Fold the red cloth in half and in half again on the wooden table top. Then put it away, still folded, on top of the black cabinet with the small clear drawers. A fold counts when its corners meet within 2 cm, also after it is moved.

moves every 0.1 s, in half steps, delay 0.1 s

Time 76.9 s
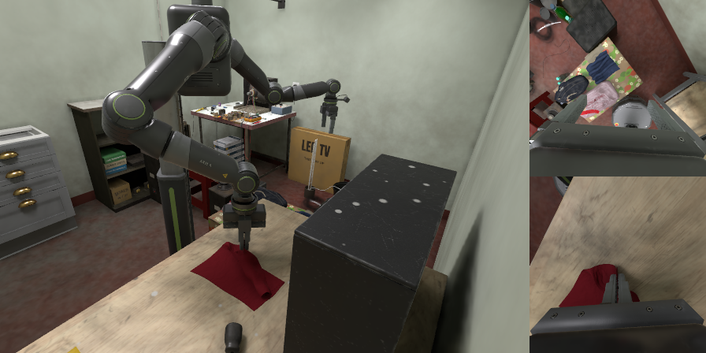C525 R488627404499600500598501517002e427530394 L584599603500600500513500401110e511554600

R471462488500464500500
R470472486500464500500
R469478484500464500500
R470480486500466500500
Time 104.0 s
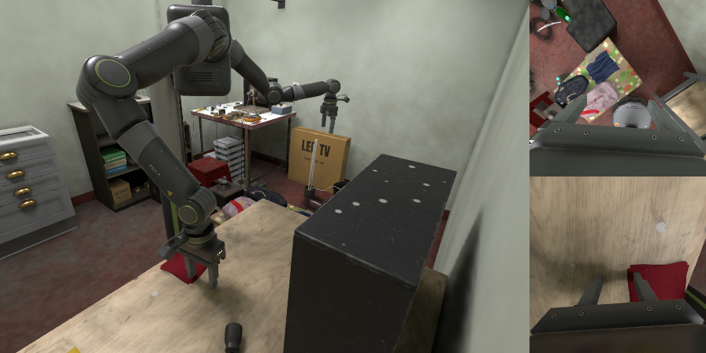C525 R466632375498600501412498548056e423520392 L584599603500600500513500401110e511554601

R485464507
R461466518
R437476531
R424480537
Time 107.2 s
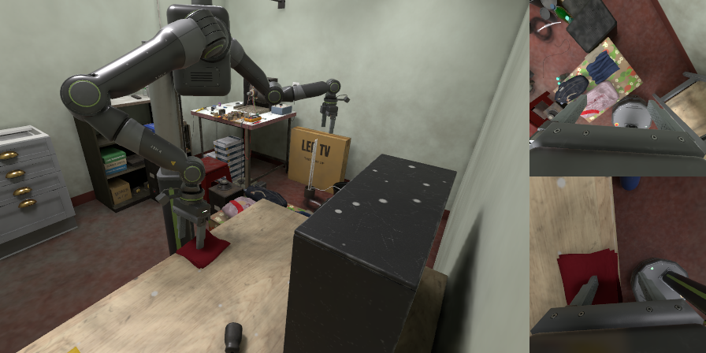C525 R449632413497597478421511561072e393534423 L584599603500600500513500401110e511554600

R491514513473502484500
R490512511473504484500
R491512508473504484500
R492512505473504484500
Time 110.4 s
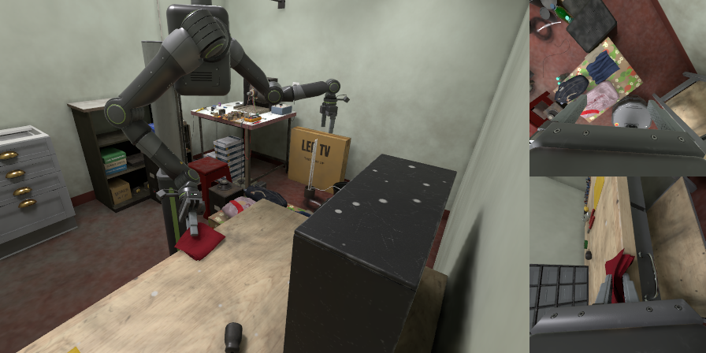C525 R451629414526542413461587530015e389551471 L584599604500600500513500401110e511554600

hold
hold
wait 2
R500502496502498499540
R500502496502498499540
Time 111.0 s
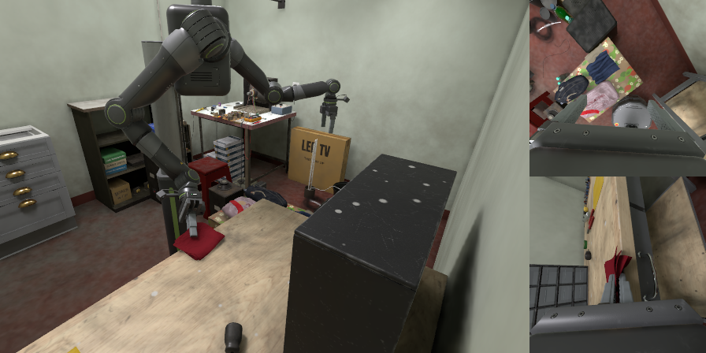C525 R451630414526542413461587530006e389551471 L584599603500600500513500401110e511554600

R498504497500498500540
R498506497500498500540
R500514496500500500540
R498526497503502501540
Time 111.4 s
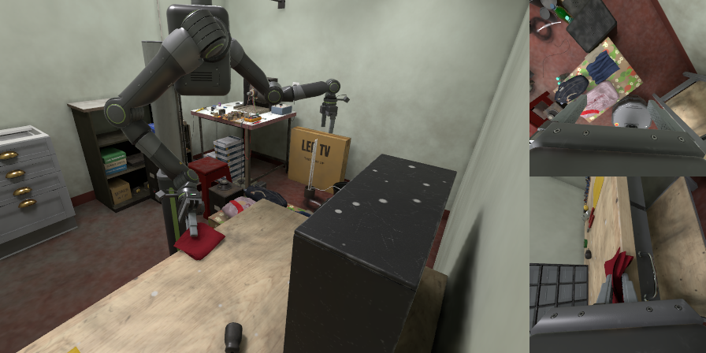C525 R452628414528541413461588528027e389551470 L584599604500600500513500401110e511554600

R496546498508502502539
R497506492503500501493
R494518494
hold
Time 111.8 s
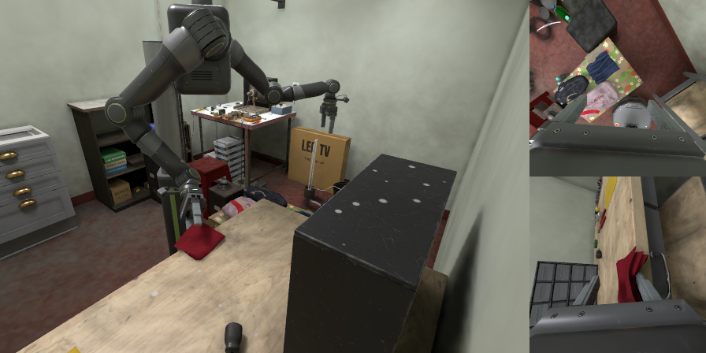C525 R453624413529534410463590522068e389551470 L584600604500600500513500401110e511554600

R494518494507500503500
hold
R500502496
R501502497
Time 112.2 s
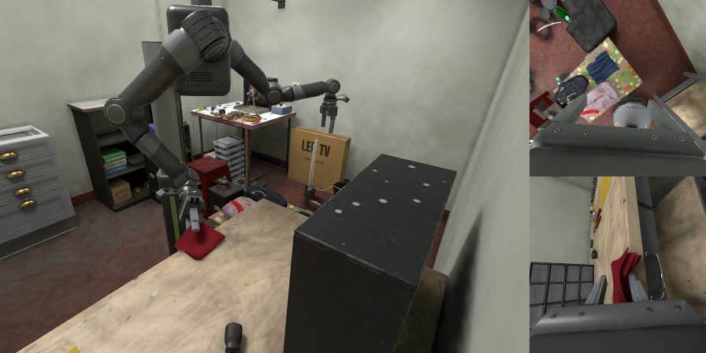C525 R452627413529538412462589526039e389551471 L584599604500600500513500401110e511554601

hold
R497500499500500500497
R492500503
R491498504
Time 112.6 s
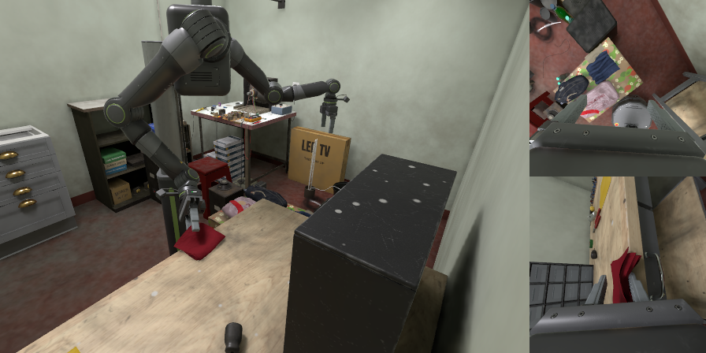C525 R452626413528538412462589526039e389551471 L584599603500600500513500401110e511554600

hold
R497500502
hold
hold
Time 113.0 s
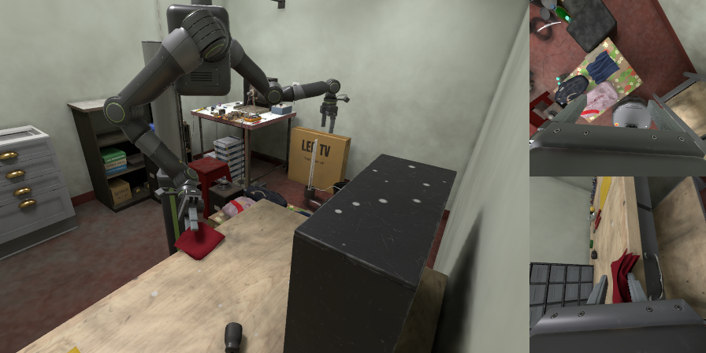C525 R451626414528538412462589526036e389550472 L584599603500600500513500401110e511554600

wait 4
R499502498
hold
hold
hold
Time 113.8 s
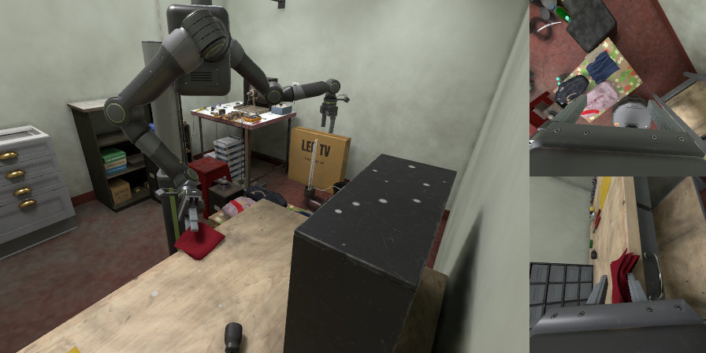C525 R451627413528538412462589526036e389551471 L584599603500600500513500401110e511554600

hold
R495502503500500500518
R493504504
R492506505
R492510505
R493518504
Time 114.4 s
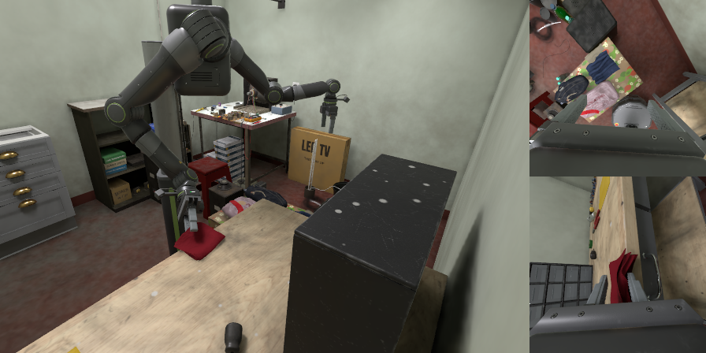C525 R450628415528538412462589526037e389551473 L584599603500600500513500401110e511554600

R494524502
R499528498
R502530496
R504526495
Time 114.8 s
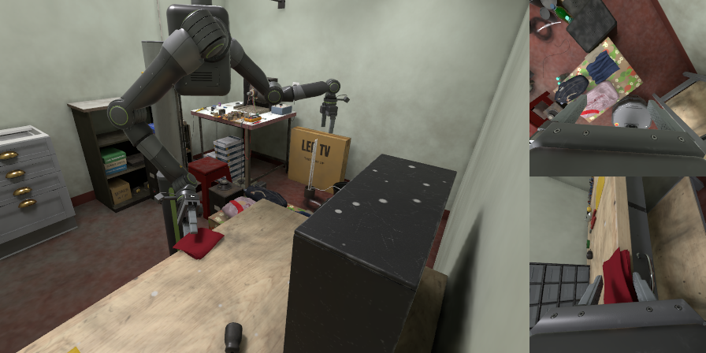C525 R450633415528538412462589526054e392554471 L584599603500600500513500401110e511554600

R506522494
R502516496
R500508500
R498504501
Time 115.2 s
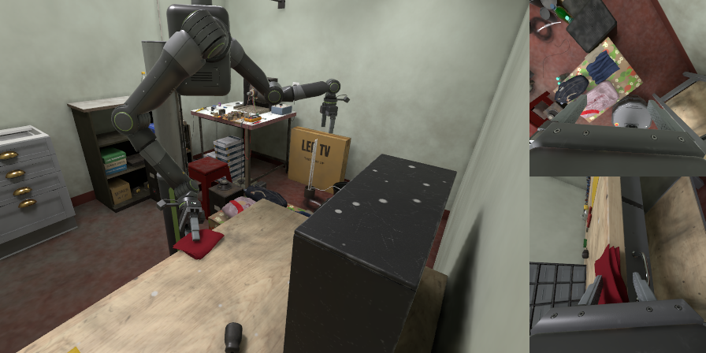C525 R451637414528537412462589525054e394557470 L584599603500600500513500401110e511554600

hold
hold
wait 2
R499498498
R498492497
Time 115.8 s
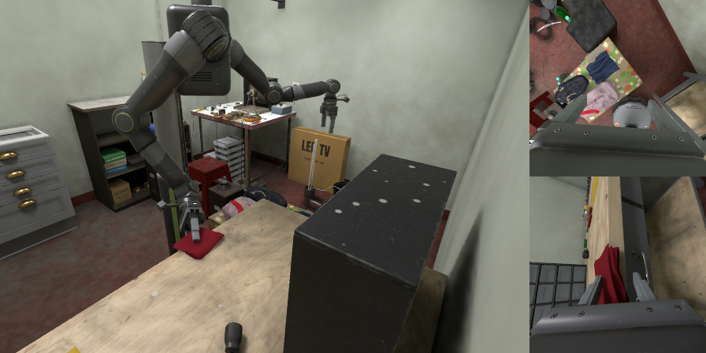C525 R451637414528537412462589525054e394557470 L584599603500600500513500401110e511554600

R497486492
R499484491
R498482494
R494482499
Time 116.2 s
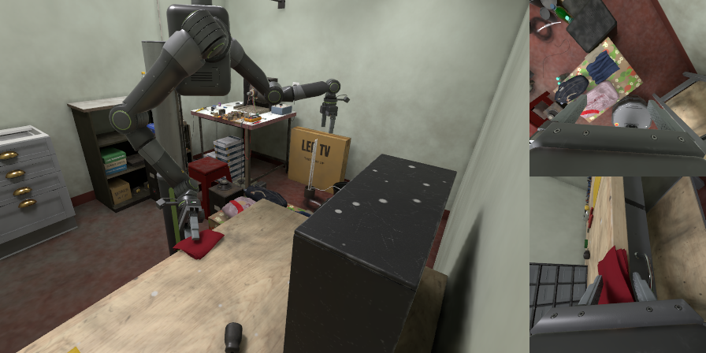C525 R451634412528538412462589526054e392555469 L584599603500600500513500401110e511554600

R491482501
R491482504
R492482505
R492482505
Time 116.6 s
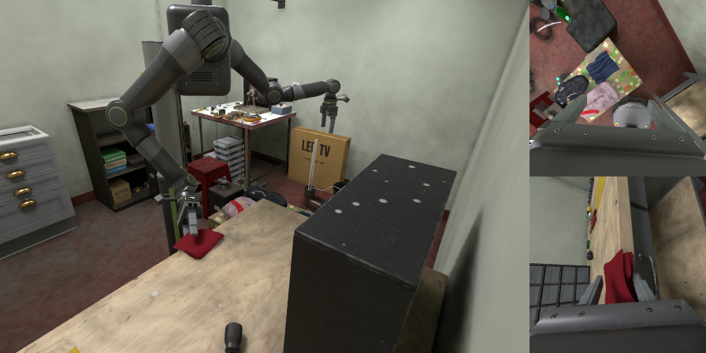C525 R450631413528538412462589526054e390552470 L584599603500600500513500401110e511554600

R497482502
R499484498
hold
R499498498
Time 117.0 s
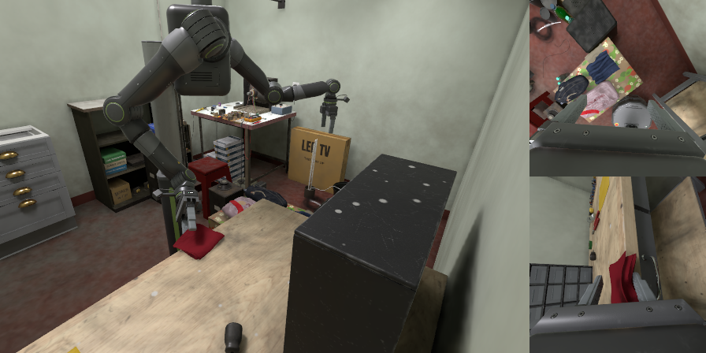C525 R449627413528538412462589526054e388550471 L584599603500600500513500401110e511554600

hold
hold
R496494500495500489500
R489488502490502478500
R488484500488502477500
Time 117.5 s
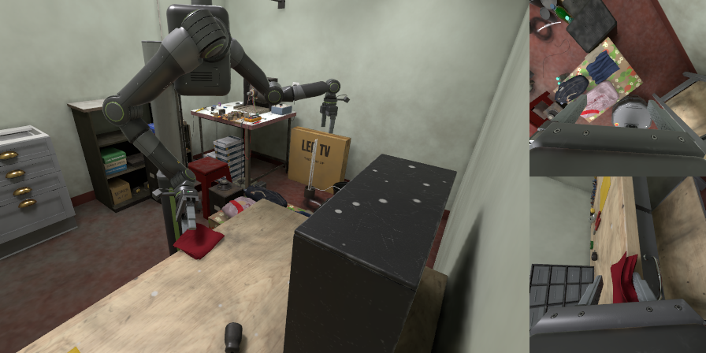C525 R449626413530534411467591524054e388550472 L584599603500600500513500401110e511554600

R492484498488500481500
R494490499492500488500
hold
hold
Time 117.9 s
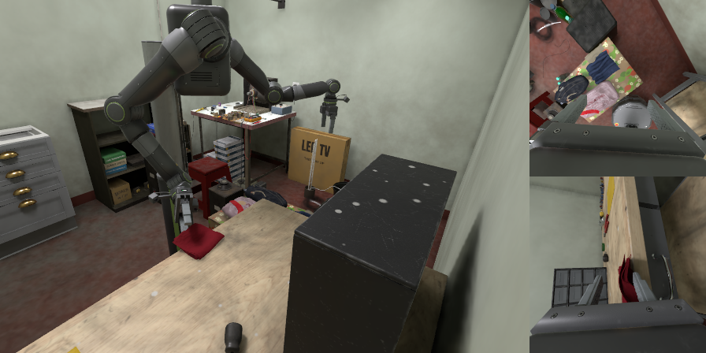C525 R447623413533524409478596518054e389550473 L584599603500600500513500401110e511554600

hold
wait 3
R499502498500500500460
R501504497500500500460
R500506496500500500460
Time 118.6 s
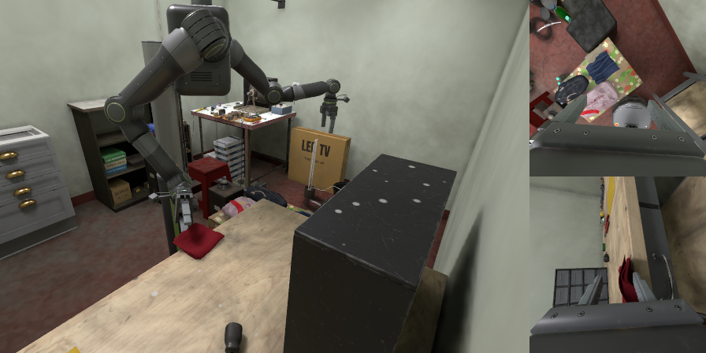C525 R447623413533524409478596517054e389550473 L584599603500600500513500401110e511554600

R500506496
R500506496500500500460
R500506496500500500469
hold
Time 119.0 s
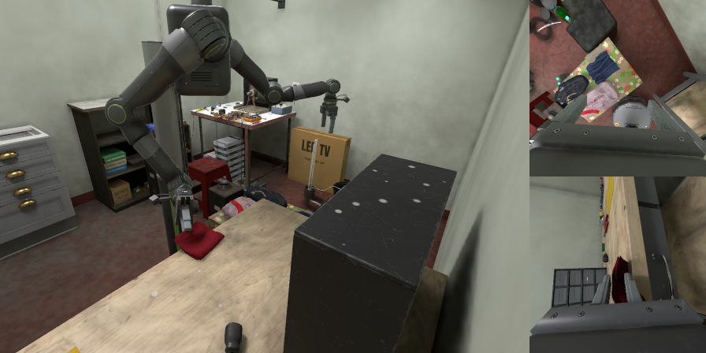C525 R448625412533524409478596517010e390552471 L584599603500600500513500401110e511554600

hold
hold
hold
hold
R492510505500504500500
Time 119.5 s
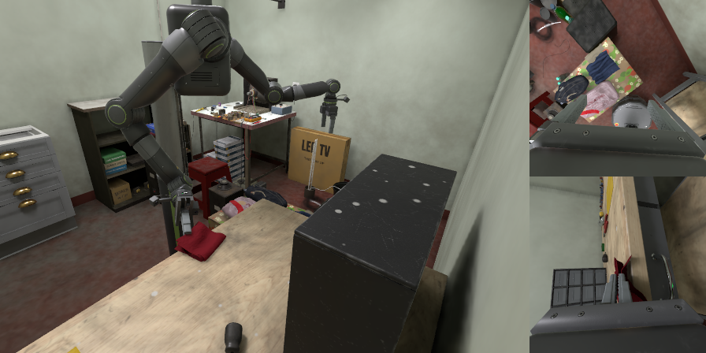C525 R448625412533524409478596517003e390552471 L584599603500600500513500401110e511554600

R483520511500508500500
R483522514500510500500
R481520512500510500500
R485516510500508500500
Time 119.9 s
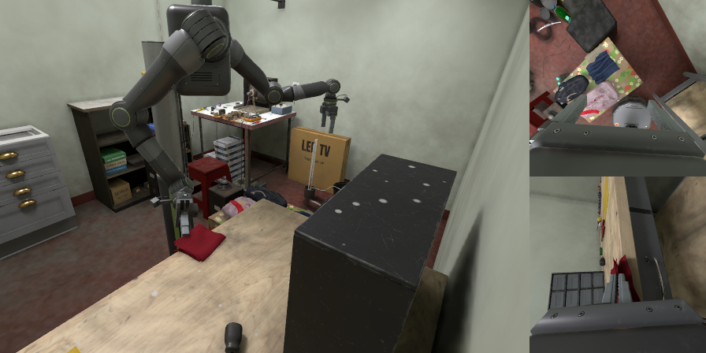C525 R445629414528524407479596519003e392554473 L584599603500600500513500401110e511554600

R488512508
R492508503
hold
R497502499
